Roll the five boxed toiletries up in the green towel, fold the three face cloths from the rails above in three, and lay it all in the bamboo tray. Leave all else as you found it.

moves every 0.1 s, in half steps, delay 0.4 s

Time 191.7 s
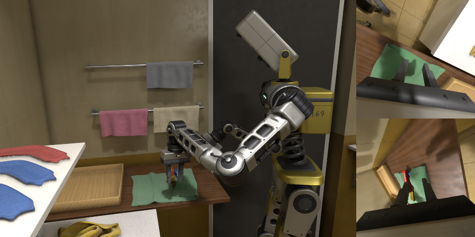C513 R520622556430571504571570495034e622615568 L491620485492600497408492462037e536582430

R499500498 L499500498 B500500479
hold
R497500497 L499500496
L500500497
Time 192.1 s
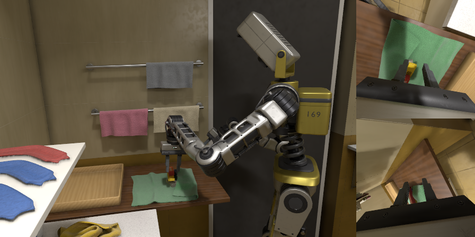C513 R531621574432571517569570481034e634615566 L490619510492600499402491481037e522582448

hold
hold
L497508505500502497500
L492516512501506494500
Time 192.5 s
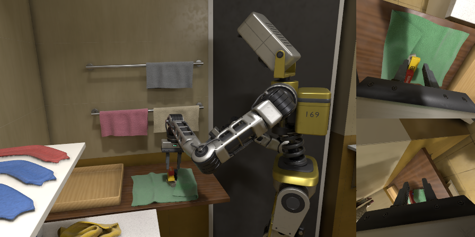C513 R533621576432571519568570480034e634615565 L490619513491600499402491483037e521582449

L489524519501508492500
L491530520501510492500
L493532516501510492500
L495532509501508494500
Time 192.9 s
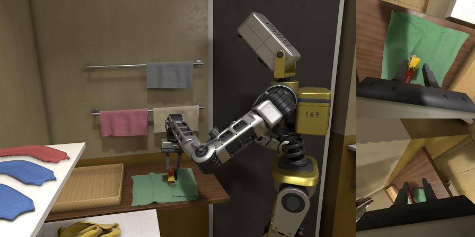C513 R533621576432571519568570480034e634615565 L490620513492600499402492484037e521582449

L497530505500504497500
L500528503
L501522502
L500518500
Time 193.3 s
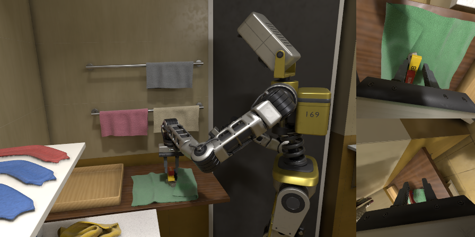C513 R533621576432571519568570480034e634615565 L488626517499600500400499491037e521582454

L500514500
L500510500
hold
hold
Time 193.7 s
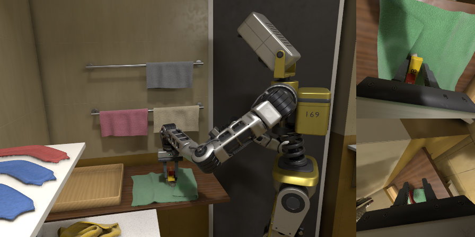C513 R533621576432571519568570480034e634615565 L487632518500600500400500492037e522584455

hold
hold
hold
hold
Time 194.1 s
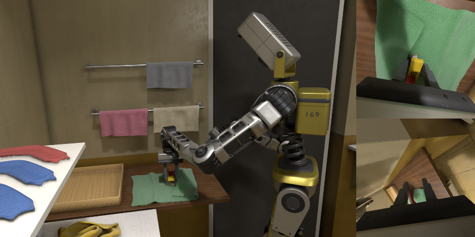C513 R533621576432571519568570480034e634615565 L487634518500600500400500492037e522585455

hold
L500500500500500500494
hold
L500500500500500500494
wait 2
L500500500500500500494
L500500500500500500494
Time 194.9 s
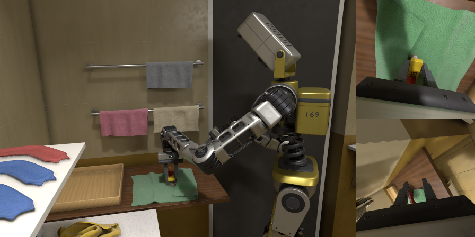C513 R533621576432571519568570480034e634615565 L487634518500600500400500492029e522585455

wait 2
L500496500503500500500
L500492500507500499500
L499488498510498500500
L497486497511498501500
L498488494514498501500
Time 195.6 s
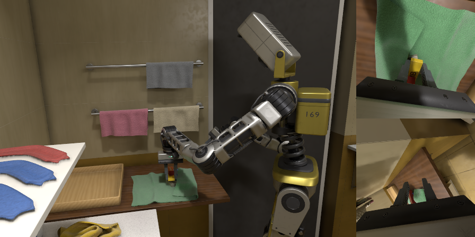C513 R533621576432571519568570480034e634615565 L487634518500600501400500492029e522585454

L495490491517496502500
L491494482514494501500
L487496472514492501500
L485498466514490501500
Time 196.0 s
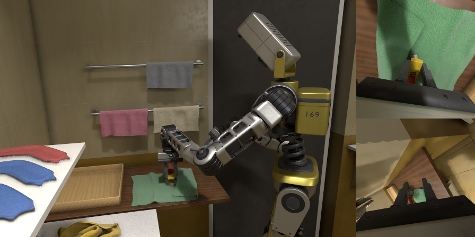C513 R533621576432571519568570480034e634615565 L487631517499600508400500491029e523585452

L483500463511490501500
L481502461508494501500
L479506461
L481512461
